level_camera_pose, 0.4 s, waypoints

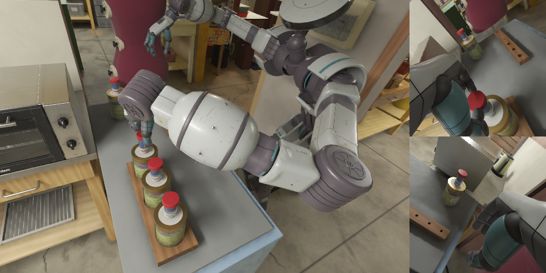R -191 416 1144, 0 100 1, -86 0 -51, 47, tips 22 24 153, 34 91 155, 9 92 155. L -149 467 523, -2 100 1, 52 2 -86, 21, tips 24 -29 133, 25 -86 135, 9 -55 82. Camera 673, 7 64 76, 99 -11 0
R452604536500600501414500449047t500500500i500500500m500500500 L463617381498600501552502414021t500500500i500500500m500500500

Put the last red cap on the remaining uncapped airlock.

R452604536499600501414500449047 L463618381500600500551500414019t500499500i500501500m500500501
